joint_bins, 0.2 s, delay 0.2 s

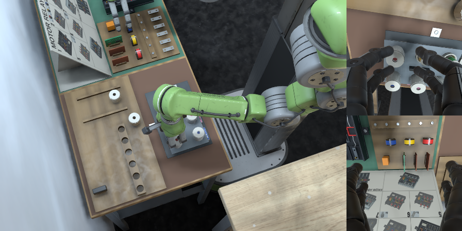R joints 22 -32 86 62 113 156 1, 415 -330 209, 0 0 -100, 0 100 0, 126, tips 18 -74 147, 18 74 147, -18 74 147, -18 -74 147. L joints -17 -32 55 85 127 139 -120, 378 104 100, 0 0 -100, 11 -99 0, 33, tips 19 25 147, 18 -24 146, -18 -25 147, -18 25 146. Torso joints 784. Base. Camera 513 488 1261, -13 -35 -93, -94 33 1

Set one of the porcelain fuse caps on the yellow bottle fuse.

128 127 128 128 128 128 128 255 128 128 128 128 128 128 128 128 128 128 128 128 120 157 107 122 122 135 213 67 128 128 128 128 128 128 128 128 128 128 128 128 128 128 128 128
